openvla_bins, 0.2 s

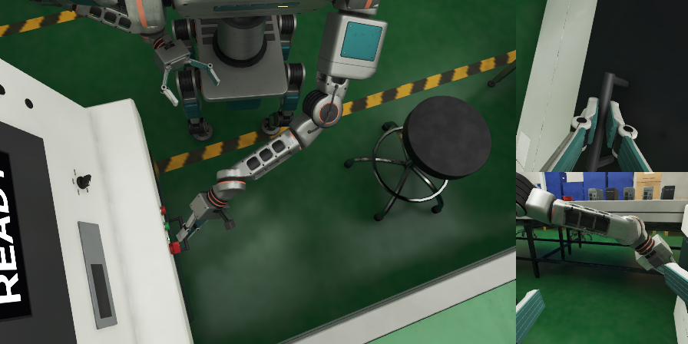R -186 -243 1343, 58 81 -11, -76 49 -43, 144. L -236 202 1374, -60 66 45, -62 -4 -78, 11. Camera 1906, 9 -30 -95

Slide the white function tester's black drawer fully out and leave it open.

128 128 128 128 128 128 255 148 123 131 128 128 128 0
